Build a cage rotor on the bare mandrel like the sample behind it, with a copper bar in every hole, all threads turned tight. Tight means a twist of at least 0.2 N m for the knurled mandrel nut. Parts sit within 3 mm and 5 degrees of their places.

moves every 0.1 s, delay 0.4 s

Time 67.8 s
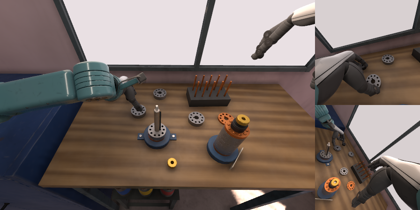C547 R563535310500600500459500591096t515488623i521606624m504606625e626530263 L481587338538591516538500408049t515497624i515410626m507456574e402553290 E501546

hold
hold
hold
hold
hold
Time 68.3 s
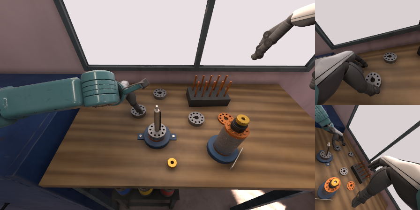C547 R563535310500600500459500591096t515488623i521606624m504606625e626530263 L481588338537591516539500408049t515497624i515410626m507456574e402553291 E501546

hold
L500503500
L500506500
L500512500
L500517500
L500519500
L500517500
L500512500
L501507500
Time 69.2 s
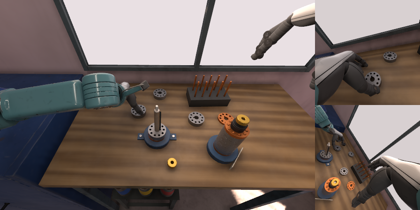C547 R563535310500600500459500591096t515488623i521606624m504606625e626530263 L481592339537591516539500408049t515497624i515410626m507456574e402556290 E501546

L500503500
L500502500
hold
hold
Lt500497500i500502500
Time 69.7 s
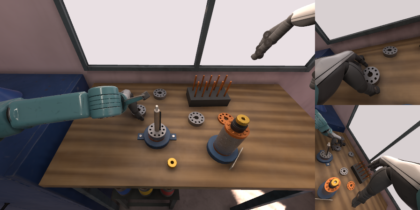C547 R563535310500600500459500591096t515488623i521606624m504606625e626530263 L481599339537591516539500408049t515497624i515410626m507456574e402559289 E501546

Lt500495500i500504500
Li500504500
Lt500496500i500504500
Lt500496500i500504500
Lt500496500i500504500
Lt500496500i500505500
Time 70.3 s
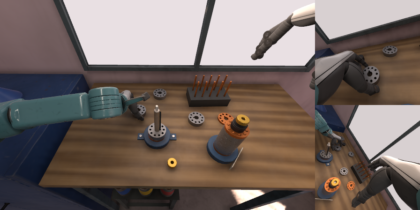C547 R563535310500600500459500591096t515488623i521606624m504606625e626530263 L481599339537591516539500408043t515492624i516414626m507456574e402559289 E501546

Lt500496500i500505500
Lt500501500i500505500
Lt500497500
Lt501490499i501510499m500500498
Lt501481498i501516498m500500497
L500499500i501517497m500500497
L500497500t501480497i501519497m500500497
L500492500500501500500t501480497m500500497
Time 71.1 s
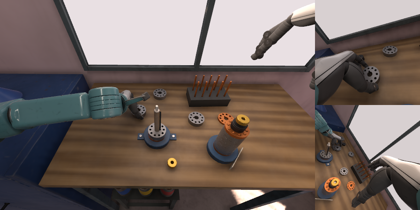C547 R563535310500600500459500591096t515488623i521606624m504606625e626530263 L481599339537591516539500408036t515489624i515420626m507456574e402559289 E501546

L500482500500506500500i502519497m500500497e494487500
L500473500500511500500m500500497e489481499
L502464497500519500500e485477496
L506458492500527500500m500500497e483476493
L511455486500533499500e485475493
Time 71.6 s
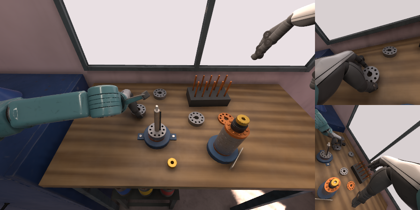C547 R563535310500600500459500591096t515488623i521606624m504606625e626530263 L482596338538592514536500407034t515487624i515421625m507456569e401557289 E501546

L515455480500537499500m500500497
L518456477500538500500
L520456475500538500500
L521457474500538500500m500499499
L521458474500538500500
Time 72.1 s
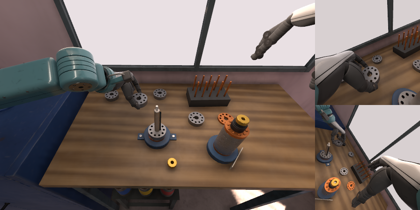C546 R563535310500600500459500591096t515488623i521606624m504606625e626530263 L486575332540591494486500401034t515487624i515421625m507456565e394544287 E501546

L520464475499538500500
L518472477499538500500
L515489483500537499500
L511505489500533499500
L506517494500525500500
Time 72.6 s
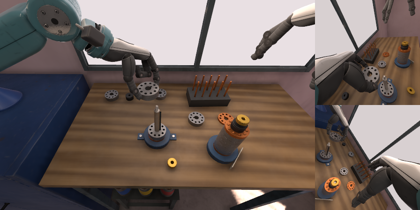C547 R563535310500600500459500591096t515488623i521606624m504606625e626530263 L496553318527592470426500433034t515487624i515421625m507455563e402536292 E501546

L502521498500518500500
L500516499500510500500
L500509500500504500500e502502501
L500503500
hold
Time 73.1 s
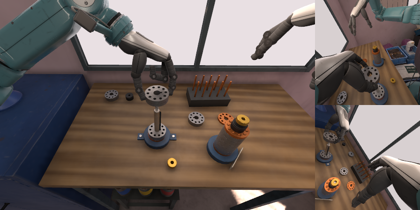C547 R563535310500600500459500591096t515488623i521606624m504606625e626530263 L500557312508591460402500482034t515487624i515421625m507455563e414541298 E501546

L500499500500500500500
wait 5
L500501500
L500503500
L500507500
L500510500
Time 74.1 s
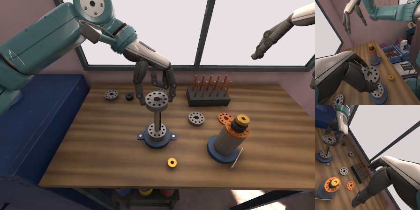C547 R563535310500600500459500591096t515488623i521606624m504606625e626530263 L500558312507591460401500484034t515487624i515421625m507455563e415542298 E501546

L500512500
L500512500
L500511500
L500511500500500501500
L500515500
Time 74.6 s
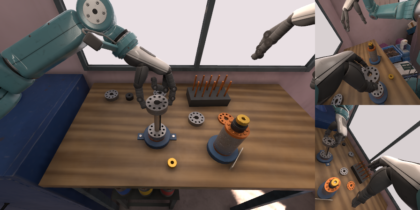C547 R563535310500600500459500591096t515488623i521606624m504606625e626530263 L500562312507591460401500484034t515487624i515421625m507455563e414545298 E501546

L500519500
L499525500
L500530500
L500530500e497513496
L500526500e497510496
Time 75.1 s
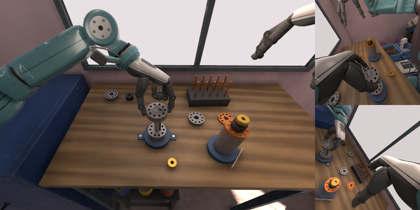C547 R563535310500600500459500591096t515488623i521606624m504606625e626530263 L500570312506591460401499483034t515487624i515421625m507455563e413549297 E501546

L500519500
L500514500
L500508500
L500504500
hold
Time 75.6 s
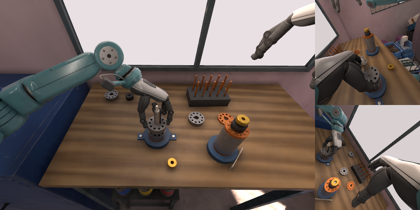C547 R563535310500600500459500591096t515488623i521606624m504606625e626530263 L500585312506591460401499484034t515487624i515421625m507455563e412556295 E501546

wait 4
L500501500t501490499i501510499
Lt500501500i500501500
Li500499500
Lt500501500i500498500
Lt500501500i500498500
Lt500502500i500497500
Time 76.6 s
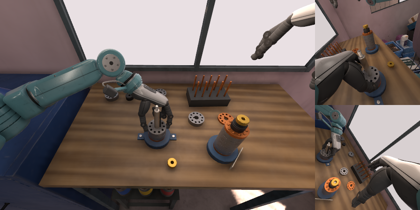C547 R563535310500600500459500591096t515488623i521606624m504606625e626530263 L500588312506591460401500484037t515489624i515419625m507455563e412557294 E501546

Lt500508500i500492500m500501504
Lt500507500m500502507
Lm500502508
Lt500501500m500500506
L500497500m500499505
L499493502
L498486508
L497480517
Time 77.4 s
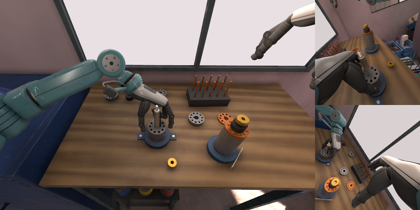C547 R563535310500600500459500591096t515488623i521606624m504606625e626530263 L500588312506591460401499484048t515496624i515411625m507457570e412557295 E501546

L491477530500498500500
L483480541499496500500
L471488546499492499500
L461498546498488499500
L452505543498485499500e484495495
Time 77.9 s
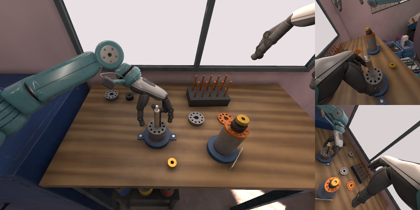C546 R563535310500600500459500591096t515488623i521606624m504606625e626530263 L499581317506591460401500483048t515496624i515410625m507456574e414553296 E501546

L449510540497484499500
L448512539497483499500
L449513537497483499500
L451513535498484499500
L455513532499486499500
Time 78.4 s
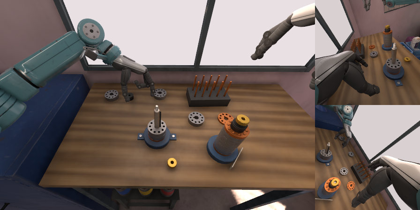C547 R563535310500600500459500591096t515488623i521606624m504606625e626530263 L480578340516590459407500464048t515496624i515410625m507456574e410550295 E501546

L465513525499489499500
L476512518499492500500
L487509510500495500500
L494506505
hold
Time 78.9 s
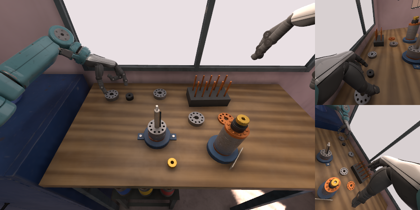C547 R563535310500600500459500591096t515488623i521606624m504606625e626530263 L453585360531587461422501438048t515496624i515410625m507456574e410550295 E501546

hold
hold
hold
hold
hold
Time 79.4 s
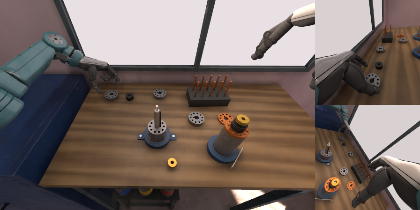C547 R563535310500600500459500591096t515488623i521606624m504606625e626530263 L450588363533587463424501435048t515496624i515410625m507456574e412550296 E501546

hold
L500503500
L500507500
L500513500499499500500
L500517500
L500519500
L500517500
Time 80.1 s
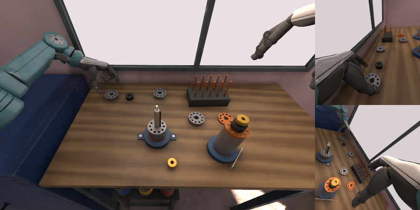C546 R563535310500600500459500591096t515488623i521606624m504606625e626530263 L450590363533587463424501435048t515496624i515410625m507456574e413550296 E501546

L500512500
L499508500
hold
hold
hold
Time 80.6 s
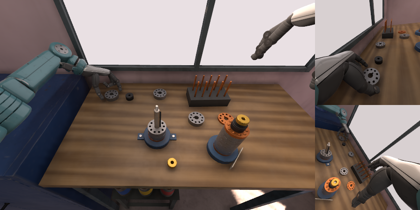C547 R563535310500600500459500591096t515488623i521606624m504606625e626530263 L450598363533586462425500434048t515496624i515410625m507456574e415554296 E501546

Lt500496500i500505500
hold
Lt500496500
Lt500496500i500505500
Lt500496500i500505500
Lt500496500i500505500
Lt500496500i500505500
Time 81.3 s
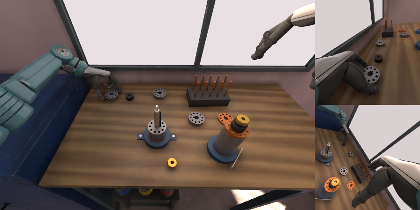C547 R563535310500600500459500591096t515488623i521606624m504606625e626530263 L450599363533586462425500434040t515491624i515417625m507456574e415554296 E501546

Lt500496500i500499500
Lt500498500i500503500
Lt501491499i501510499m500500498
Lt501485498i501518497m500500497
Lt502483498i502519497m500500497
L500498500t502481498i502520497m500500497
L501496499m500500497
L503490498t501480497m500500497
L506483494500499500500m500500497e480497492
L511476488500497500500
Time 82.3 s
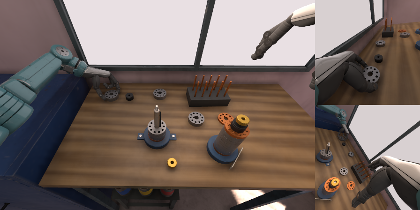C547 R563535310500600500459500591096t515488623i521606624m504606625e626530263 L450599363533586462425500434034t515488624i515421625m507456571e415554296 E501546

L518472480500495500500m500500497
L525469473500494500500
L531467468500494500500m500500497
L534465465500493499500
L534464464500492499500
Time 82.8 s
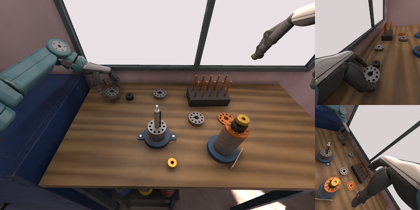C547 R563535310500600500459500591096t515488623i521606624m504606625e626530263 L456588356535587464429499430034t514487624i515421625m507456566e403553291 E501546

L534464464500492499500t502481497m500499499
L534464464499493499500e492481496
L534464464499493500500
L534464464500492500500
L535466464500492499500
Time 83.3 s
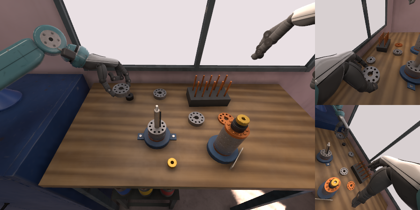C547 R563535310500600500459500591096t515488623i521606624m504606625e626530263 L472572340539587470438500422034t514487624i515421625m507456564e392549284 E501546

L535468464499492499500
L532475466499491499500
L527489471499491500500
L520504479499492500500
L511516489499495499500
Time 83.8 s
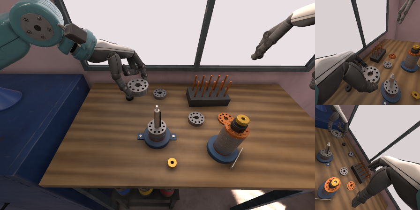C547 R563535310500600500459500591096t515488623i521606624m504606625e626530263 L490554321543587475450500414034t514487624i515421625m507455563e393538286 E501546

L504519496500497499500
L500514499
L500506500500499500500
L500502500
hold
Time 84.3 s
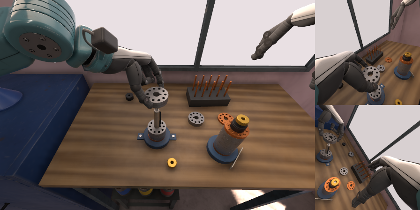C547 R563535310500600500459500591096t515488623i521606624m504606625e626530263 L499556312546587480460500408034t514487624i515421625m507455563e397536289 E501546

hold
hold
hold
hold
hold
L500501500t503481497
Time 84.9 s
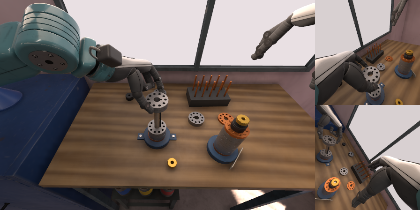C547 R563535310500600500459500591096t515488623i521606624m504606625e626530263 L499558312546587481461500408034t514487624i515421625m507455563e397537289 E501546

L500503500
L500507500499500500500
L500510500
L500512500e499504499
L500512500e497503498
L499512500
L499513500
L500518500
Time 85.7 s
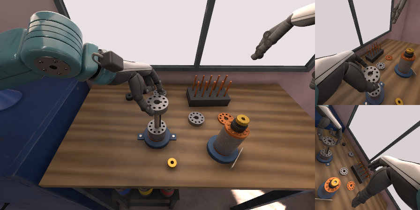C547 R563535310500600500459500591096t515488623i521606624m504606625e626530263 L500563312546586480461499408034t516487624i515421625m507455563e397540289 E501546

L500523500
L500526500
L500527500
L500522500
L500515499
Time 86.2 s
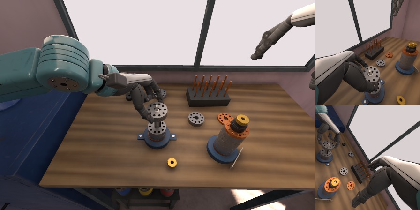C547 R563535310500600500459500591096t515488623i521606624m504606625e626530263 L499571312546586480461499408034t516487624i515421625m507455563e396545288 E501546

L499509500499499500500
L500504500
L500501500500500500500
hold
hold
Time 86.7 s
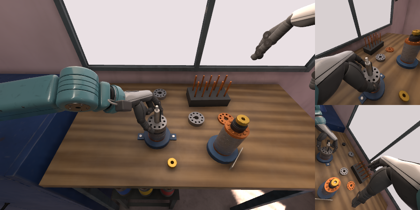C547 R563535310500600500459500591096t515488623i521606624m504606625e626530263 L499582312546586480461499408034t516487624i515421625m507455563e395551286 E501546

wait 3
L500501500t500490499i500510499
Lt499500500i500501500
Lt500501500i500499500
Lt500501500i500498500
Lt500501500i500498500
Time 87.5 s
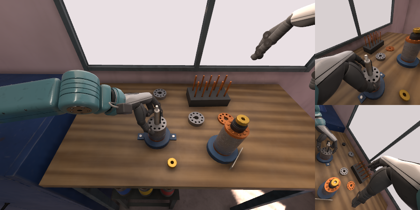C547 R563535310500600500459500591096t515488623i521606624m504606625e626530263 L499583312546586480461499408034t516487624i515421625m507455563e396551286 E501546

Lt500502500i500497500
Lt500508500i500492500m500501504
Lt500507500m500502507
Lt500505500m500502508
Lt500501500m500500506
L500499500m500499504
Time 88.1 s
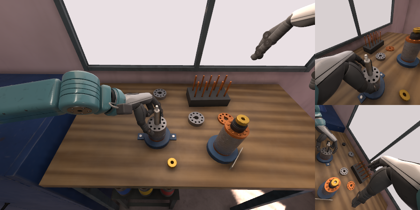C547 R563535310500600500459500591096t515488623i521606624m504606625e626530263 L499583312546586480461499408042t515492624i515416625m507455564e395551286 E501546

L500496500m500499503
L496489502
L489481505
L480478512500497500500e487482492
L473479522500490501500
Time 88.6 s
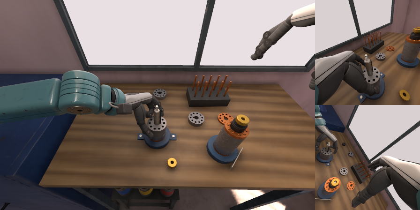C547 R563535310500600500459500591096t515488623i521606624m504606625e626530263 L499583312546586480461499408048t515496624i515411625m507456573e396551286 E501546

L477486532501481502500
L490497540501471502500
L504507544500463503500
L514513544500460503500
L519515544501459504500e561502534
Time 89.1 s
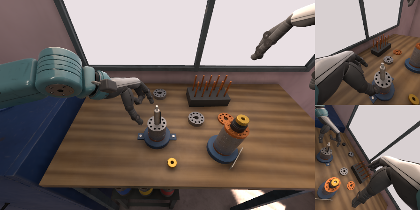C546 R563535310500600500459500591096t515488623i521606624m504606625e626530263 L489573324548587490481499402048t515496624i515411625m507456574e391544284 E501546

L521516543500458504500e569501530
L521515543500459503500e573501523
L521516540500461503500e574503515
L518516535500467503500e570504508
L514516526500474502500e556504501
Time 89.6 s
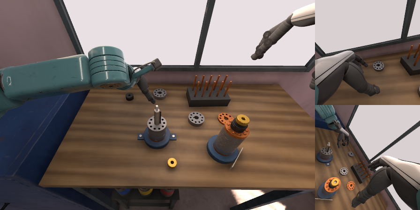C547 R563535310500600500459500591096t515488623i521606624m504606625e626530263 L495579346540590518545498411048t515496624i515410625m507456574e416545298 E501546

L509513517500483501500
L505510508500491501500
L502506504
L501503501501499500500
hold
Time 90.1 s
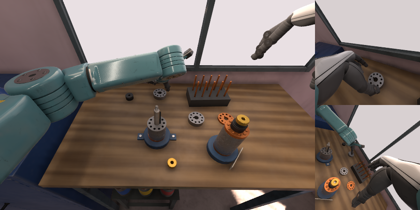C547 R563535310500600500459500591096t515488623i521606624m504606625e626530263 L502587363522591534584500446048t515496624i515410625m507456574e447547302 E501546

L500500500500500500500
hold
hold
hold
hold
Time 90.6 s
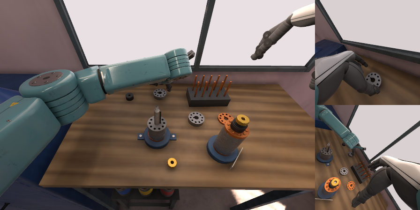C546 R563535310500600500459500591096t515488623i521606624m504606625e626530263 L503588364521591535586500449048t515496624i515410625m507456574e449548302 E501546

hold
L500503500
L500506500
L501512500
L501517500
L500519500
L500517500
L500512500
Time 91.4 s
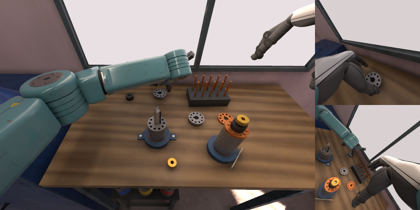C547 R563535310500600500459500591096t515488623i521606624m504606625e626530263 L503590364521591535586500449048t515496624i515410625m507456574e450549301 E501546

L500507500
hold
hold
hold
Lt500496500i500505500
